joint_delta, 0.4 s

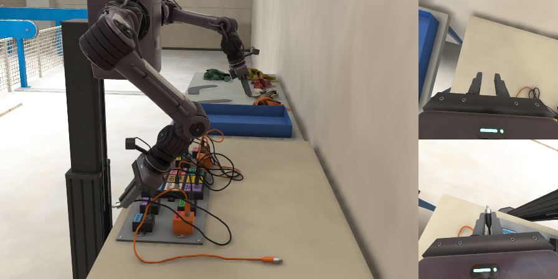R joints 76 85 -123 115 -81 -4 96, 110 -407 130, -61 -4 -79, -34 92 21, 13. L joints 113 93 -122 117 -63 -17 -60, 440 423 251, 37 6 -93, 17 -98 0, 28. Torso joints 926. Base. Camera 385 -1541 670, -5 95 -31, 100 6 2

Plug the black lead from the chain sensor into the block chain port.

R521694529623612570208487 L493496493495514497497500 T506 B500500500
